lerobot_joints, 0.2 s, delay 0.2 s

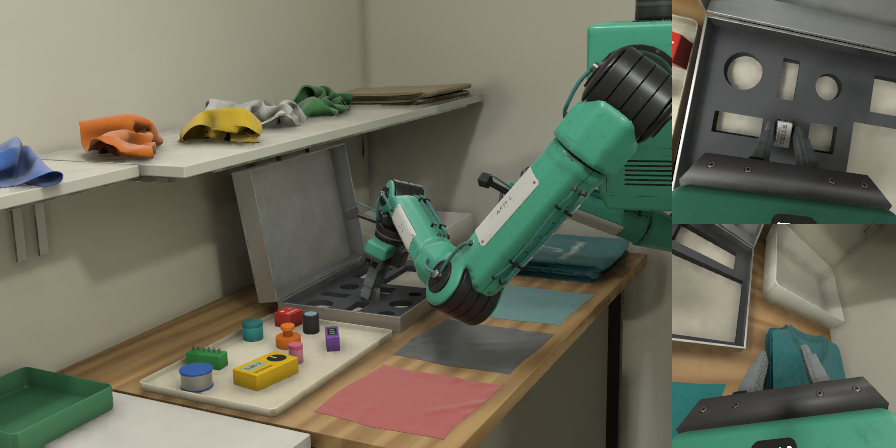R joints -16 24 -18 138 -33 -93 5, 409 -345 106, 59 -55 -59, 1 -73 69, 49. L joints 38 1 -56 86 15 -92 49, 598 -71 34, 37 -4 -93, -12 -99 -1, 28. Torso joints 677. Base. Camera -29 1687 585, 36 -91 -21, -93 -36 -4
{"right_j1.pos": -15.7, "right_j2.pos": 24.4, "right_j3.pos": -17.8, "right_j4.pos": 138.3, "right_j5.pos": -32.8, "right_j6.pos": -93.3, "right_j7.pos": 4.6, "right_grip.pos": 44, "left_j1.pos": 37.8, "left_j2.pos": 1.3, "left_j3.pos": -56.3, "left_j4.pos": 85.6, "left_j5.pos": 15.2, "left_j6.pos": -91.7, "left_j7.pos": 49.3, "left_grip.pos": 26, "t1.pos": 676.8, "forward.pos": 0.0, "left.pos": 0.0, "turn_left.pos": 0.0}

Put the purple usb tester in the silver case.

{"right_j1.pos": -15.6, "right_j2.pos": 24.4, "right_j3.pos": -17.8, "right_j4.pos": 138.3, "right_j5.pos": -32.9, "right_j6.pos": -93.3, "right_j7.pos": 4.6, "right_grip.pos": 44, "left_j1.pos": 39.0, "left_j2.pos": 2.0, "left_j3.pos": -55.1, "left_j4.pos": 88.9, "left_j5.pos": 16.8, "left_j6.pos": -94.9, "left_j7.pos": 47.8, "left_grip.pos": 26, "t1.pos": 676.8, "forward.pos": 0.0, "left.pos": 0.0, "turn_left.pos": 0.0}
